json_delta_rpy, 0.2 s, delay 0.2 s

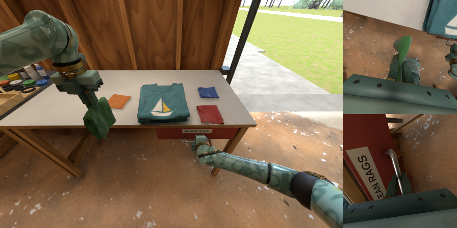R 586 -145 713, 77 0 -64, -64 0 -77, 12. L 509 272 1039, 0 0 -100, 1 -100 0, 12. Base. Head 0 43. Camera 181 0 1307, 73 0 -68, 0 -100 0

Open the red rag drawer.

{"right": {"position": {"x": -13.0, "y": 0.0, "z": 0.1}, "grip": 0.00}, "left": {"grip": 0.06}}
